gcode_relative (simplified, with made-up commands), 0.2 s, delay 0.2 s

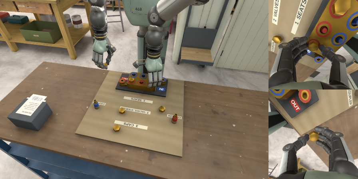R 386 -185 121, 4 -2 -100, 90 -43 5, 23, tips 0 -19 144, 23 13 145, 0 21 147, -23 14 145. L 419 76 76, 5 1 -100, -90 -43 -5, 33, tips 0 26 145, 23 -25 146, 0 -25 147, -23 -24 146. Base. Camera 1013 140 618, -68 -18 -71, -24 97 -2

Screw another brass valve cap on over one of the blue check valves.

T1 G91 G1 X0.0 Y0.0 Z0.0 A0.0 B0.0 C0.0 S8.1
T2 G91 G1 X0.9 Y1.2 Z6.6 A-0.4 B0.3 C19.4 S32.8
